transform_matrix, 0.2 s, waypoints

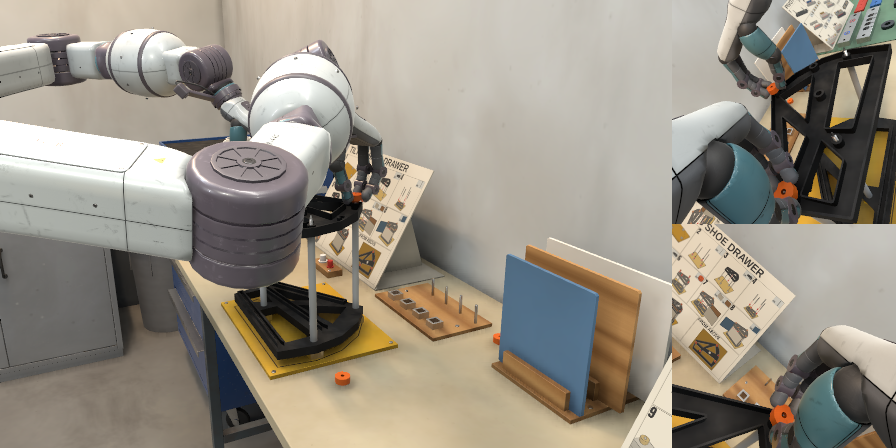R 807 -19 276, -1 0 -100, 96 27 0, 15, tips 20 41 153, 34 76 154, 9 76 154. L 676 160 276, 0 1 -100, -73 68 0, 13, tips 23 -41 152, 34 -75 154, 9 -74 154. Base. Camera 330 -981 547, 40 87 -30, 91 -42 -1
right matrix: -0.268 0.963 -0.005 0.807 0.963 0.268 0.002 -0.019 0.003 -0.005 -1.000 0.276; gripper: 0.015; thumb: 0.020 0.041 0.153; index: 0.034 0.076 0.154; middle: 0.009 0.076 0.154
left matrix: -0.684 -0.730 0.000 0.676 -0.730 0.684 0.006 0.160 -0.005 0.004 -1.000 0.276; gripper: 0.013; thumb: 0.023 -0.041 0.152; index: 0.034 -0.075 0.154; middle: 0.009 -0.074 0.154
base: 0.000 0.000 0.000

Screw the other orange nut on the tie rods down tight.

right matrix: 0.052 0.999 0.001 0.808 0.999 -0.052 -0.002 -0.018 -0.002 0.001 -1.000 0.276; gripper: 0.000; thumb: 0.024 0.053 0.149; index: 0.033 0.070 0.152; middle: 0.009 0.070 0.152
left matrix: -0.877 -0.480 -0.004 0.677 -0.480 0.877 0.001 0.160 0.003 0.002 -1.000 0.276; gripper: 0.000; thumb: 0.021 -0.058 0.147; index: 0.032 -0.067 0.151; middle: 0.008 -0.065 0.150
